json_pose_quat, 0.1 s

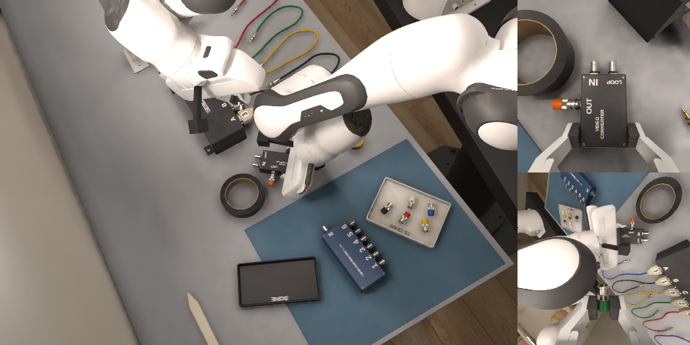R 641 -98 277, -47 26 -85, 66 -53 -53, 13. L 575 -55 24, 44 -27 -86, -52 -85 0, 48. Camera 689 446 1096, -4 -43 -90, -93 34 -12
{"right": {"position": [0.641, -0.098, 0.277], "rotation": [0.227, -0.861, -0.426, 0.158], "gripper": 0.013}, "left": {"position": [0.575, -0.055, 0.024], "rotation": [0.072, 0.927, -0.262, 0.258], "gripper": 0.048}}

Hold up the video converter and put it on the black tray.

{"right": {"gripper": 0.000}, "left": {"gripper": 0.038}}
